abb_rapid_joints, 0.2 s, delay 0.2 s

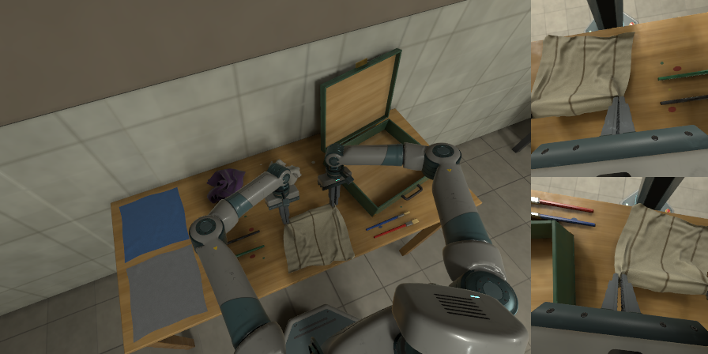R joints 83 35 -101 90 98 -84 54, 575 -211 69, -29 1 -96, 1 100 0, 7. L joints 80 14 -96 79 97 -87 65, 576 17 68, -29 0 -96, 0 100 0, 2. Torso joints 742. Base. Camera 139 231 1168, 52 -16 -84, -36 -93 -4
T_ROB_R: MoveAbsJ [83.5,35.4,-101.1,90.0,98.3,-84.5,53.6], vmax, fine, tool0;
T_ROB_R: g_MoveTo 7.2;
T_ROB_L: MoveAbsJ [79.9,13.8,-95.7,79.4,97.1,-87.1,65.1], vmax, fine, tool0;
T_ROB_L: g_MoveTo 2.1;
Set_torso [742.3];
Set_base [0.0,0.0,0.0];

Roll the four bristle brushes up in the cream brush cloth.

T_ROB_R: MoveAbsJ [80.8,33.6,-102.0,85.7,88.7,-76.8,52.6], vmax, fine, tool0;
T_ROB_R: g_MoveTo 6.1;
T_ROB_L: MoveAbsJ [78.0,12.3,-97.7,74.8,87.7,-80.4,63.1], vmax, fine, tool0;
T_ROB_L: g_MoveTo 3.0;
Set_base [-0.1,0.0,0.0];
